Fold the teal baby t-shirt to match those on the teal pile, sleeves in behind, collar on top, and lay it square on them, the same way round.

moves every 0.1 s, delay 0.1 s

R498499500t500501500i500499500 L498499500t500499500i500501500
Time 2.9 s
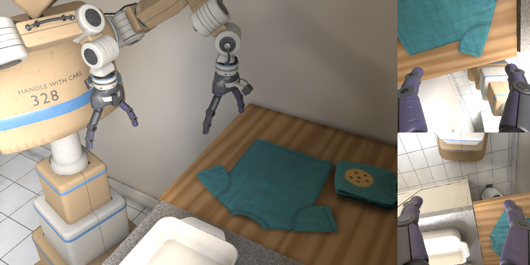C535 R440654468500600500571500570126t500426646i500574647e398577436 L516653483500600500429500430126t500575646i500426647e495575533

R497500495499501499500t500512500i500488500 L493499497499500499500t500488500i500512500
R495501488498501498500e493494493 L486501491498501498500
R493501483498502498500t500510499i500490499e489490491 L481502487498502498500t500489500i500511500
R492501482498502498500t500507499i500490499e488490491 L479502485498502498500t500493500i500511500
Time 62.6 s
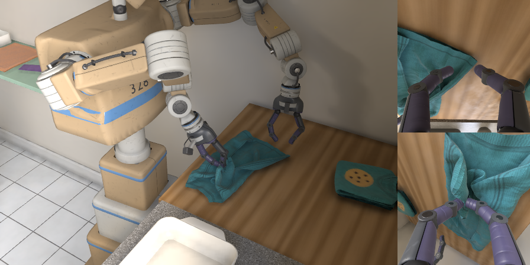C535 R514690477551586494427547550000t500493646i500509647e480588446 L566689507496598479594497467032t500525646i500476647e541601567

hold
hold
hold
L498502496498504501500t500502500i500497500
L498505491495508501500
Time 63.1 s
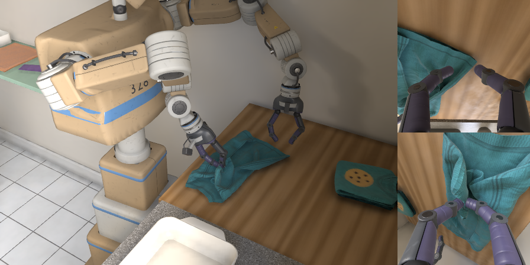C535 R514690477551586494427547550000t500493646i500509647e480588446 L566689506495597478594497465033t500525646i500476647e541601566

L498506490494509501500i500498500
L498506489494510502500
L498506489494510502500
L498506490494509501500
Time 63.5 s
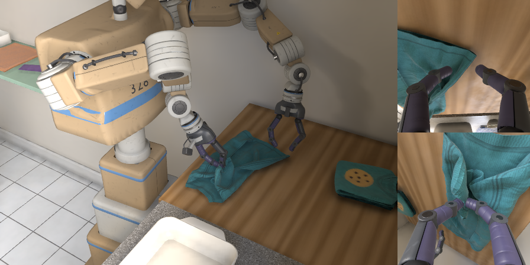C535 R514690477551586494427547550000t500493646i500509647e480588446 L566693501488595470587496451037t500527646i500474647e541606565

L498507494
L498508498499502500500
L499508500
L499508501
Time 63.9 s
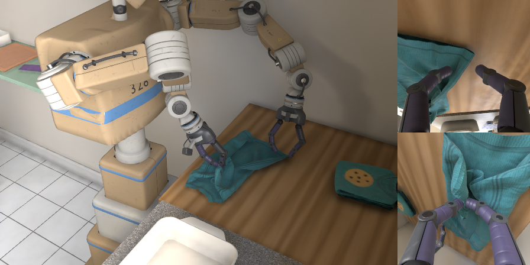C535 R514690477551586494427547550000t500493646i500509647e480588446 L566696499486594469585495448037t500527646i500474647e541609563

L498508501
L498507501
L498504500
hold
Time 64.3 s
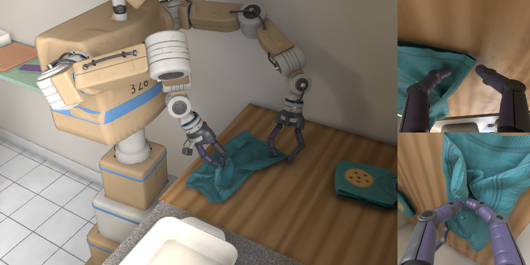C535 R514690477551586494427547550000t500493646i500509647e480588446 L566700499486594469585495448036t500527646i500474647e541611563

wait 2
L498499501t500496500i500505500
L497499501
Lt500496500i500505500
L497499501t500496500i500505500
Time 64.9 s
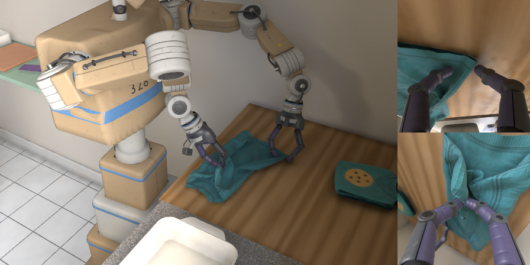C535 R514690477551586494427547550000t500493646i500509647e480588446 L566700499486594469585495448029t500523646i500477647e541611563

L496499501t500496500i500505500
L496499501t500496500i500505500
L497499501t500496500i500505500
L497499500t500496500i500505500
